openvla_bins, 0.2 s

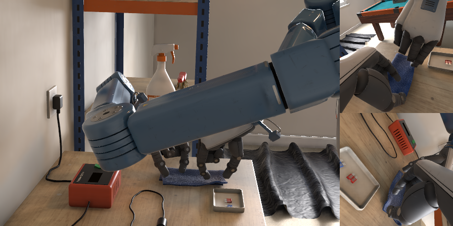R 132 168 1591, -4 82 58, -100 -1 -5, 18, tips 21 39 177, 26 94 178, 6 62 105, -14 57 93, -30 55 85. L 8 157 1609, 19 98 -5, -79 13 -60, 18, tips 21 -39 177, 28 -94 178, 4 -62 106, -14 -57 94, -30 -56 85. Camera 589, 3 -97 -24

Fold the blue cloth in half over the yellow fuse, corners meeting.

128 130 128 127 128 127 34 128 128 128 128 128 128 128 128 128 128 128 128 128 128 128 128 129 128 128 128 128 34 128 128 128 128 128 128 127 128 128 128 128 128 128 128 128
